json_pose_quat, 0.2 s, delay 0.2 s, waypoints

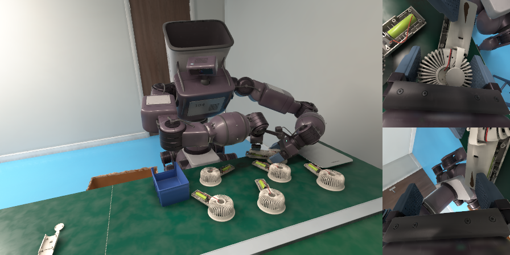R 512 158 92, -59 38 -71, 59 -40 -71, 94. L 579 207 25, -42 -66 -63, -85 53 0, 82. Camera 1324 -366 522, -90 23 -36, 27 96 -7
{"right": {"position": [0.512, 0.158, 0.092], "rotation": [0.333, -0.815, -0.437, 0.186], "gripper": 0.094}, "left": {"position": [0.579, 0.207, 0.025], "rotation": [0.378, 0.436, -0.790, 0.209], "gripper": 0.082}}

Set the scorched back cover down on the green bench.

{"right": {"position": [0.517, 0.155, 0.079], "rotation": [0.171, -0.873, -0.446, 0.099], "gripper": 0.054}, "left": {"position": [0.581, 0.202, 0.007], "rotation": [0.378, 0.442, -0.785, 0.213], "gripper": 0.072}}
